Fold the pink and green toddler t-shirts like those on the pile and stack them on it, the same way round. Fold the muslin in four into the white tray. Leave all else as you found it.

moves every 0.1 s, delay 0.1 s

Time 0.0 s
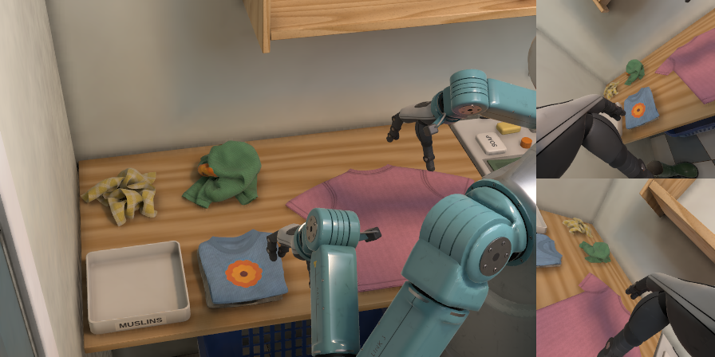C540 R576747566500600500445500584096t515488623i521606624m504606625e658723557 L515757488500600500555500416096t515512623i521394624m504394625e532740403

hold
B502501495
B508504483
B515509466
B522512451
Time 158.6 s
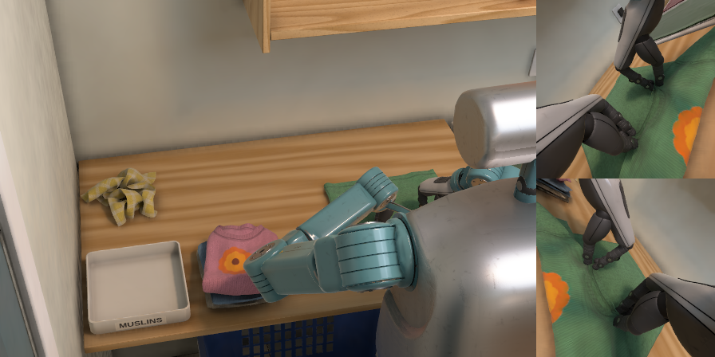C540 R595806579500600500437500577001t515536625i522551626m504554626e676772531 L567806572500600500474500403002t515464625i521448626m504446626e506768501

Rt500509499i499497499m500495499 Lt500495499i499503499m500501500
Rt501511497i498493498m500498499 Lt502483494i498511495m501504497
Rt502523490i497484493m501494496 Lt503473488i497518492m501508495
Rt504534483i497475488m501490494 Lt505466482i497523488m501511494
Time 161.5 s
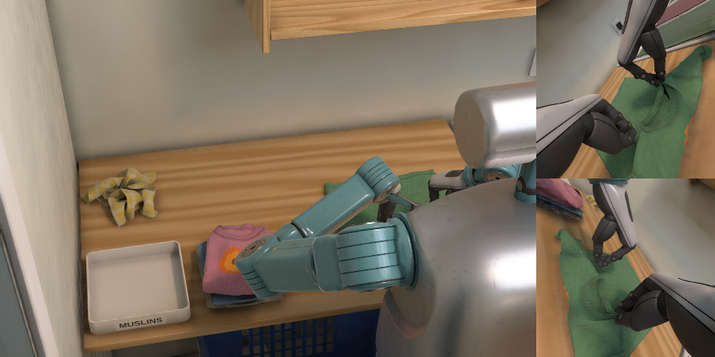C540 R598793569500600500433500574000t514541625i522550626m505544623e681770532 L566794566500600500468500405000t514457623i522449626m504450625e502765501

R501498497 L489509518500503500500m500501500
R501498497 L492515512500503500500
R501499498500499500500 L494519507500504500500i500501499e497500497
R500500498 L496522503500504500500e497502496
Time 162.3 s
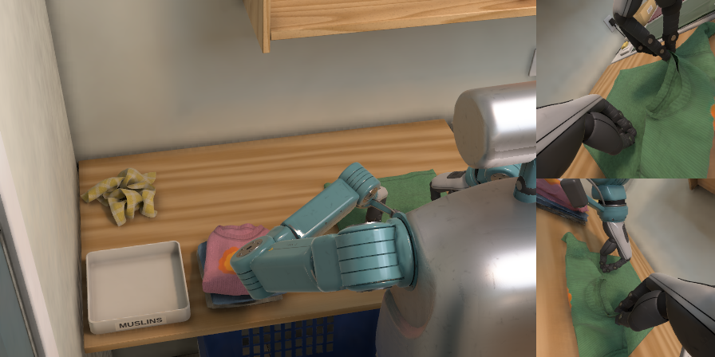C540 R598792566500600500431500573000t514541625i522550626m505544623e681769532 L562805571500600500460500408000t514457623i523449625m504450625e500765500

R503498480499497500500 L503499475500504500500
R503498478499497500500 L503500473500505500500
R504500478500496500500 L503500472500505500500t501493498i499508497m500503499
R504501479500496500500 L503500472500504500500t503481492i497516493m501507496
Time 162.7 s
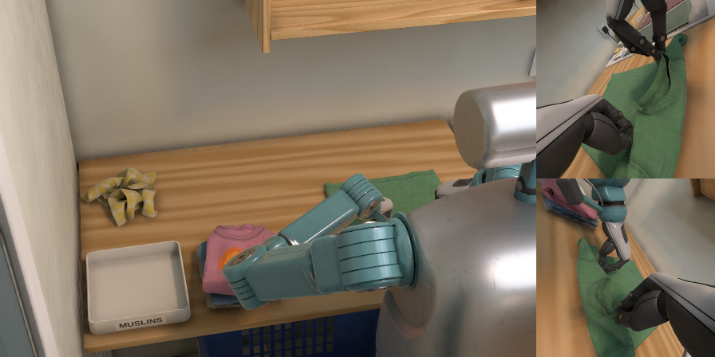C540 R600791557500600500428500569000t514541625i522550626m505544623e684770530 L563805561500600500454500411000t514457623i523449625m504450625e496766495

R503503479500496500500 L503500472500504500500t504470485i496523489m501511494
R503505479500496500500 L502500472500505500500t505471485i497523488
R503508479500495500500 L502500472499505500500
R503510480500495500500 L502500472499505500500t505471485
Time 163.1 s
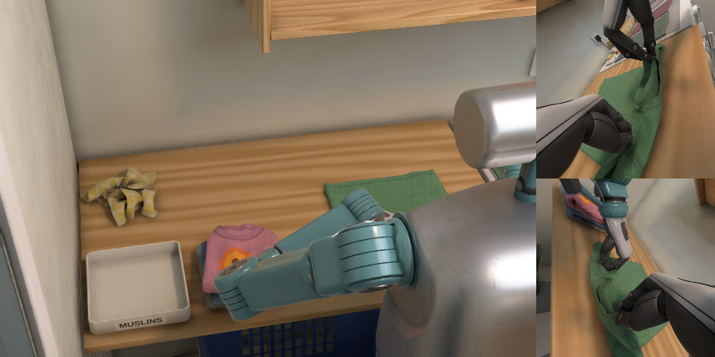C540 R601793548500600500424500565000t514541625i522550626m505544623e687772526 L564805549500600501448500414000t514455623i521451625m508450626e492766488

R503511481499495500500 L502501472499505500500t505470485i497524487
R503512482499495500500 L502500472500505500500
R502514484500495500500 L502500473500504500500
R502515485500495500500 L502501474500504500500
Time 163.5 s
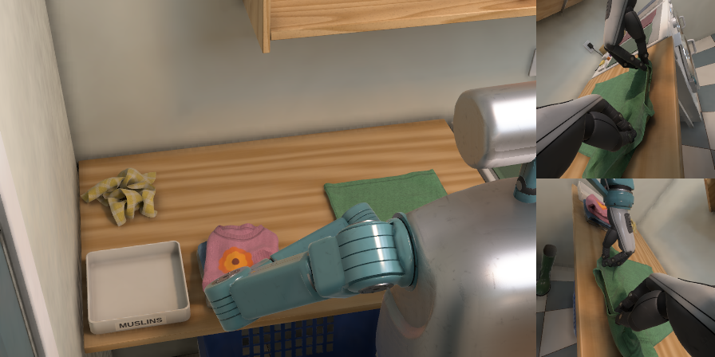C540 R603798540500600499419500559000t514541625i522550626m505544623e691773522 L565805537500600500442500418000t514454623i522451625m508450626e489766482

R502514488500496500500 L502501477500504500500t505471484
R501511492 L501501484500503500500
R500507496500499500500 L500500491
L500500497499501500500
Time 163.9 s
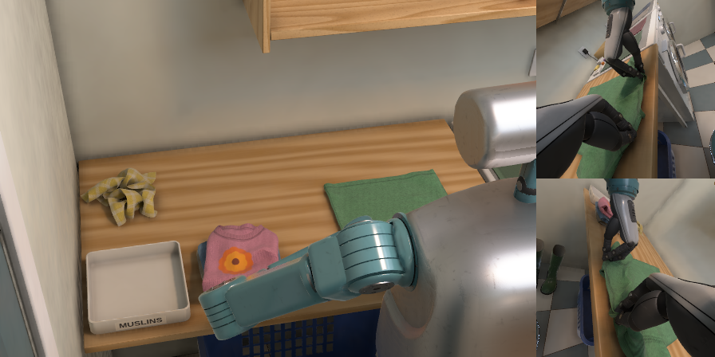C540 R603803536500600500416500555000t514541625i522550626m505544623e694774517 L566805528500600501439500421000t514454623i522451625m508450626e486766476

R500500500
hold
hold
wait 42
R501500498500499500500t505532484i496479489m500496497 L500497501t504474486i496521489m497511493
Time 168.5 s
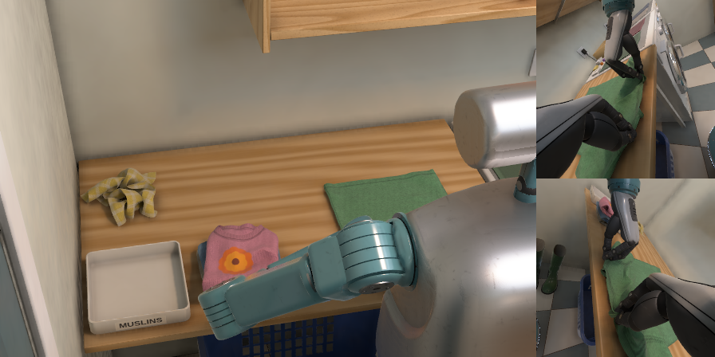C540 R603803536500600500416500555000t514541625i522550626m505544623e694774517 L566805528500600500438500421000t514454623i522451625m508450626e486766476

R501500497t503516493i498492496m499506500 L500493502500501500500t503490495i499504498m496500498
R501501497500499500500t502495499i499511501m499517503 L501491502t501512501i499490500m498489500
R500501498500499500500t502484500i500516501m499521503 L501491502500501500500t502520502i500484501m499485500
R500500497500499500500t502481501i499519500 L501491503500501500500t501520502i500486501
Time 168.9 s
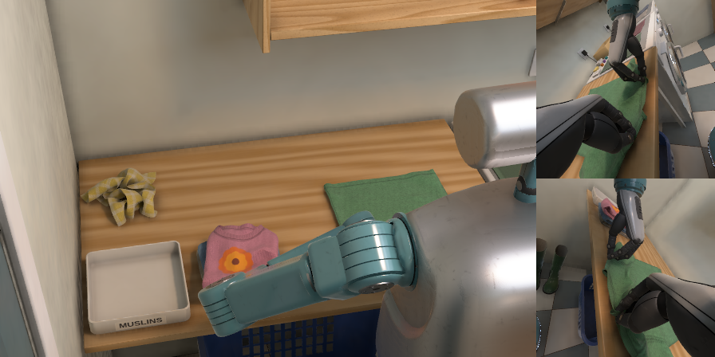C540 R604804535500600500415500553001t514540623i522556626m504556624e695774517 L566802528500600500437500422000t514458623i522446625m505443626e486765478

R501500497500499500500t500488501i499510499 L500492503500501500500i499489500m499492500
R501501497500499500500t500496500i499503499m500503500 L500492502500501500500t500505500i499495499
R501500497500498500500t500501500 L501492502500502500500
R501494498t500501500i500499500 L502492504500502500500e499495508
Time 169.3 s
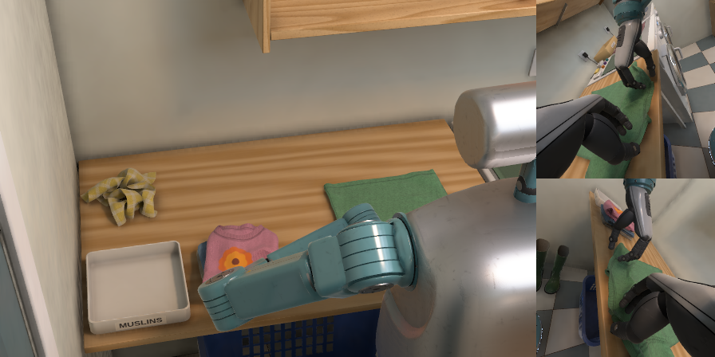C540 R604804533500600500415500552028t515525625i521569625m504568625e695773516 L566799530500600500436500423026t515474624i521433625m504433626e486764480

R502487501500498500500 L503492506500502500500e500495510
R503479505500497500500 L506489508500504500500
R505473509500495500500 L510486511500506500500
R510474514500494500500 L512484513500507500500
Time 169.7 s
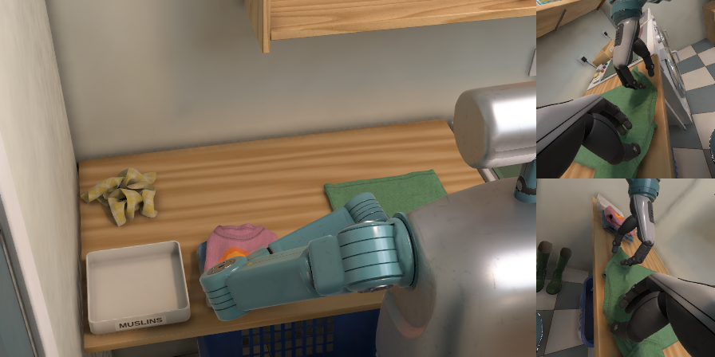C540 R605797534500600500413500548027t515526625i521568625m504568625e696771519 L568794532500600500432500426027t515474624i521432625m504432626e487762484

R515479521500493500500 L514484513500508500500
R518483529500492500500 L515487511500508500500
R519485536500492500500 L517491510500508500500
R517488541500493500500 L518494508500508500500
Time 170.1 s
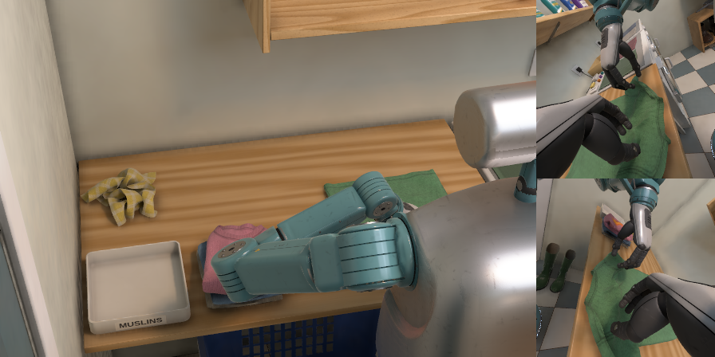C540 R611788544500600500408500539027t515526625i521568625m504568625e701762525 L574788537500600500424500435027t515474624i521432625m504432626e491761494

R514490542500493500500 L519496507500507500500
R508493541500493500500 L519497508500507500500
R501495539500492500500 L520497508500508500500
R496496537500492500500 L521497507500508499500
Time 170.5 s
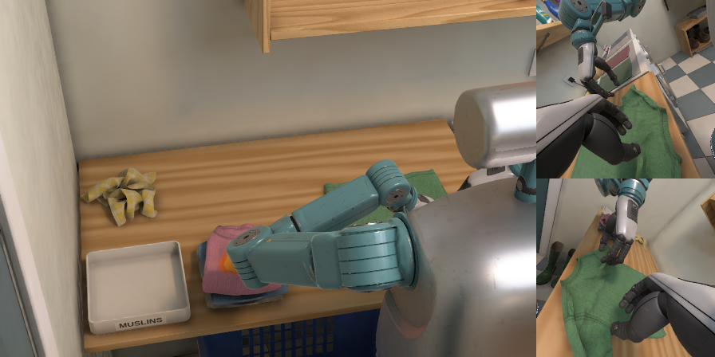C540 R616784562500600500404500528027t515526625i521568625m504568625e704754530 L582787541499600500417499444027t515474624i521432625m504432626e498761502

R494497537500492500500 L523498507500508499500
R492498537500491500500 L524498507500508500500
R492499538500491500500 L525498506500508500500
R492499538501492500500 L524498506501507500500
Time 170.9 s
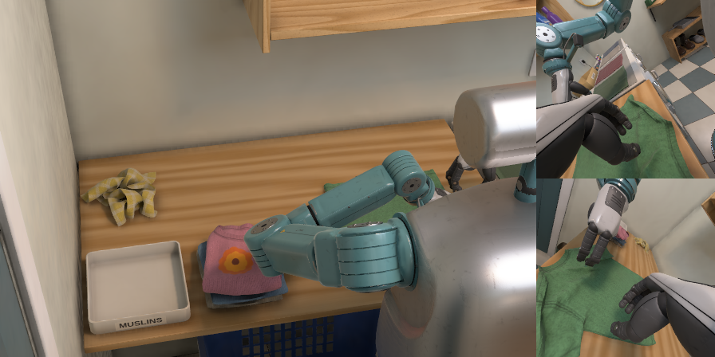C540 R613783578500600499401500516027t515526625i521568625m504568625e696753538 L592786544499600499411499454027t515474624i521432625m504432626e506760509

R493500536501493500500 L523499505500506500500
R495500527501495500500 L517500504500505500500
R497500517500497500500 L511500503500503499500
R498500508500498500500 L505500501
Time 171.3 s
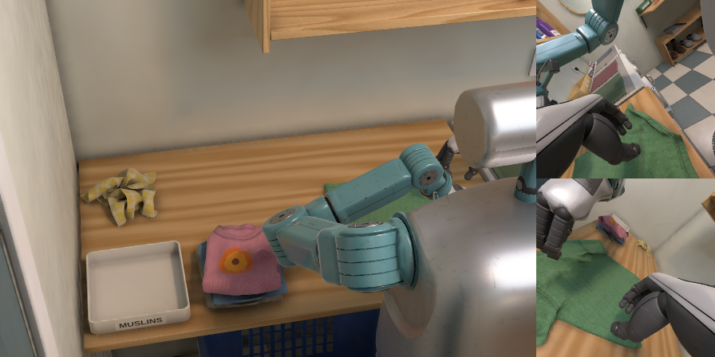C540 R610783591499600499400499506027t515526625i521568625m504568625e686751545 L601785546499600500408499462027t515474624i521432625m504432626e514759515

R499500502 L502500500
hold
hold
hold
hold
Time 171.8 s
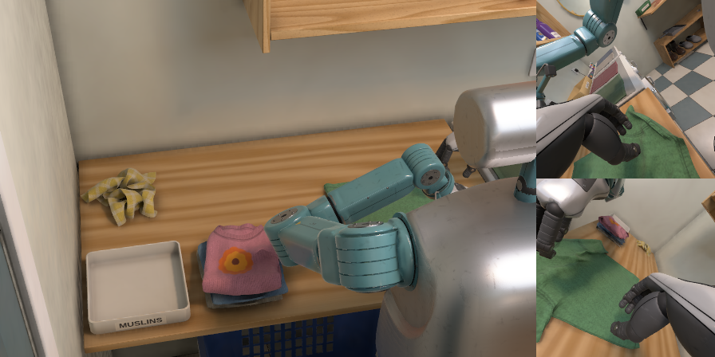C540 R610783593499600499400500505027t515526625i521568625m504568625e684750546 L602785546500600500407500462027t515474624i521432625m504432626e515759515

B505500500
B517499500
B530498500
B537497500
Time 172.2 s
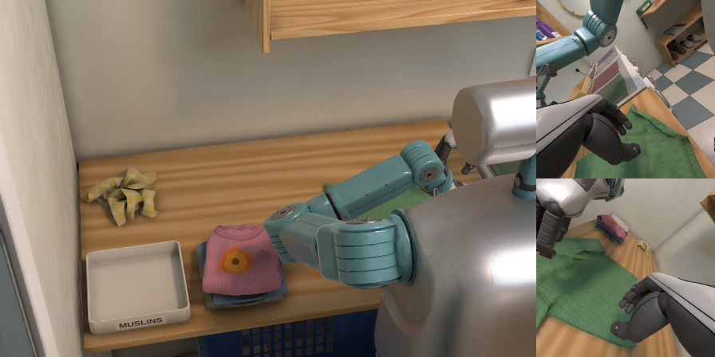C540 R609782596499600500400499505027t515526625i521568625m504568625e683750549 L601785550500600500407500462027t515474624i521432625m504432626e514759518

L500501502500501500500 B532497500
L500499499 B516499500
R500498497501500500500
R500497496
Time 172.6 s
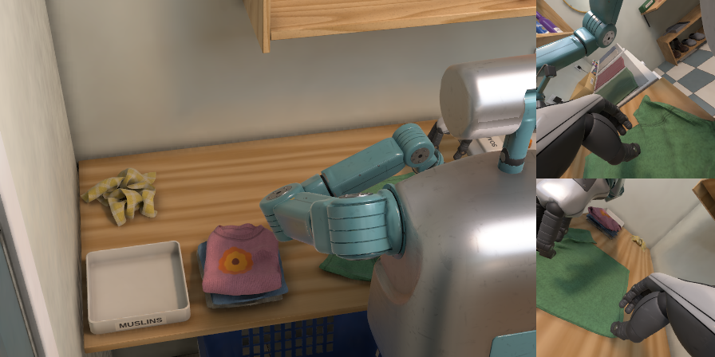C540 R608783609499600499400500505027t515526625i521568625m504568625e681750562 L600786563500600500407500463027t515474624i521432625m504432626e513759531

hold
hold
hold
hold
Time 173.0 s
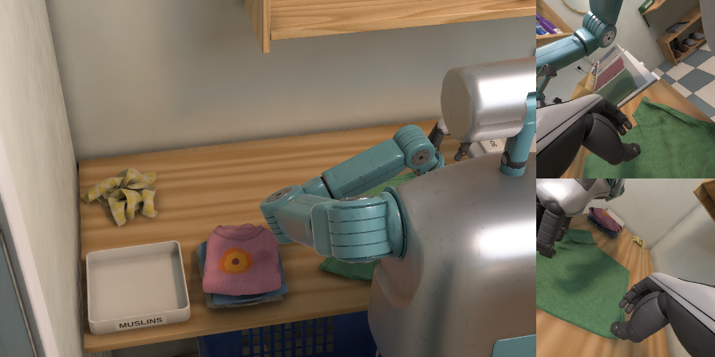C540 R608783608500600500400500505027t515526625i521568625m504568625e682750561 L600785561500600500407500463027t515474624i521432625m504432626e513759530

hold
hold
R498503504500499500500 L506501501500498500500
R496506507500497500500 L513503501500497500500
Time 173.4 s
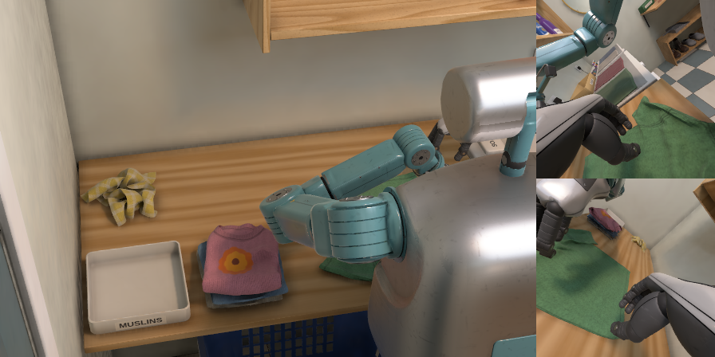C540 R608783608500600500400500505027t515526625i521568625m504568625e682750561 L600785561500600500407500463027t515474624i521432625m504432626e513759530

R493510511500495500500 L522506501500495500500
R492514514500493500500 L527509502500492500500
R492517514500493500500 L529511501500491500500
R492517513501493500500 L528512501500492500500
